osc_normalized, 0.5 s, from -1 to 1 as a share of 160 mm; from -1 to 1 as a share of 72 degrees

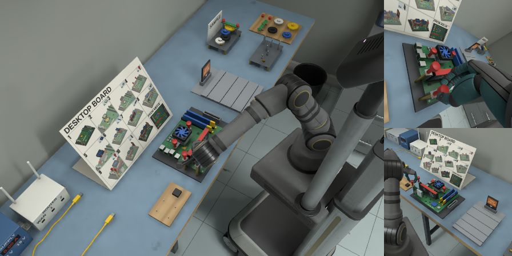R 295 357 125, -1 1 -100, 80 -60 -1, 14, tips 12 25 105, 21 51 104, 5 52 106. Base. Camera -177 807 1157, 45 -41 -79, -67 -74 0

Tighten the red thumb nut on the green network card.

[0.001, 0.002, -0.001, -0.003, -0.003, -0.370, 1.00, 0.000, 0.006, -0.002, 0.000, 0.000, 0.000, 0.003, 0.008, -0.001, 0.000, 0.000, 0.000]
